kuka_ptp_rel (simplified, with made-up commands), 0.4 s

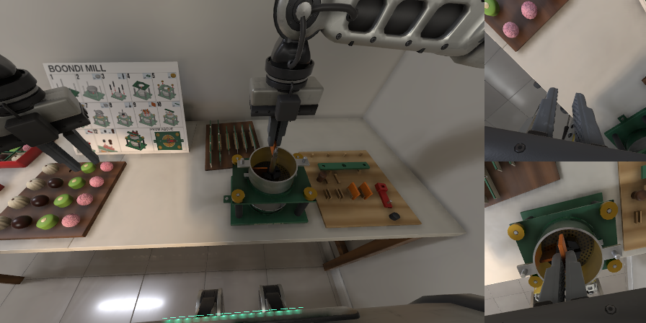R joints 106 33 -90 110 -74 93 -100, 378 -89 1063, 0 0 -100, -2 -100 0, 4. L joints 126 72 -111 124 -74 95 -94, 341 290 1061, 1 0 -100, 57 -82 0, 20. Torso joints 425. Base. Camera 118 -4 1295, 66 -4 -75, -6 -100 0

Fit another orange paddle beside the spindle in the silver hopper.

R: PTP_REL {A1 -1.05, A2 0.46, A3 -0.44, A4 0.72, A5 -1.13, A6 -0.94, A7 -0.14}
R: GRIP(0.0)
L: PTP_REL {A1 -0.01, A2 -0.05, A3 0.00, A4 -0.03, A5 0.01, A6 -0.01, A7 0.01}
